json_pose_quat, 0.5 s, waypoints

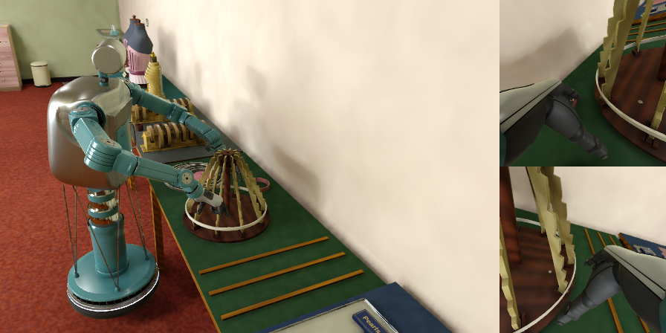R 564 -343 131, 1 29 -96, 99 -13 -3, 71, tips 16 -12 123, 16 105 124, 6 43 74. L 613 75 70, -4 -34 -94, -99 11 0, 71, tips 16 12 123, 16 -104 124, 6 -43 75. Base. Camera 658 -1591 950, 3 90 -44, 100 -1 4
{"right": {"position": [0.564, -0.343, 0.131], "rotation": [0.104, -0.744, -0.652, -0.100], "gripper": 0.071, "thumb": [0.016, -0.012, 0.123], "index": [0.016, 0.105, 0.124], "middle": [0.006, 0.043, 0.074]}, "left": {"position": [0.613, 0.075, 0.070], "rotation": [0.127, 0.655, -0.736, 0.116], "gripper": 0.071, "thumb": [0.016, 0.012, 0.123], "index": [0.016, -0.104, 0.124], "middle": [0.006, -0.043, 0.075]}, "base": [0.000, 0.000, 0.000]}

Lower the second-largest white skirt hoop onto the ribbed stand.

{"right": {"position": [0.501, -0.265, 0.263], "rotation": [0.081, -0.772, -0.630, -0.028], "middle": [0.006, 0.044, 0.075]}, "left": {"position": [0.572, 0.161, 0.068], "rotation": [0.133, 0.637, -0.751, 0.113], "thumb": [0.015, 0.012, 0.123], "index": [0.015, -0.105, 0.124]}}
